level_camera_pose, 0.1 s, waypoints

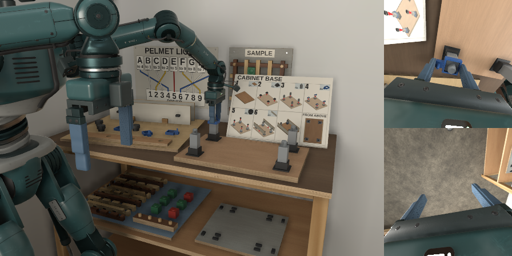R -142 189 515, 0 100 0, 36 0 93, 110. L 95 355 1333, -1 100 0, -42 0 -91, 57. Base. Camera 462, 0 29 96, 100 0 0
R464547379500600500536500593110 L524589583499600500458500409057 B500500500

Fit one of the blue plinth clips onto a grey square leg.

L524593583500600500458500409048 B499500500
